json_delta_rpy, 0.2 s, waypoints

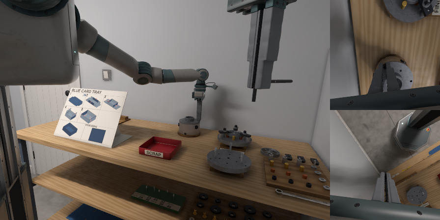R 426 -359 370, 0 0 -100, -6 100 0, 4. L 757 361 97, 0 0 -100, -62 -79 0, 9. Base. Camera 167 -599 390, 35 91 -21, 93 -36 1

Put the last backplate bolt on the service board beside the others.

{"right": {"position": {"x": -0.4, "y": 0.2, "z": 0.1}, "grip": 0.00}, "left": {"position": {"x": -0.5, "y": 1.3, "z": 2.0}, "rotation": {"roll": 0.0, "pitch": 0.1, "yaw": 7.5}, "grip": 0.00}, "base": {"forward": 0.0, "left": 0.1, "turn_left": 0.0}}
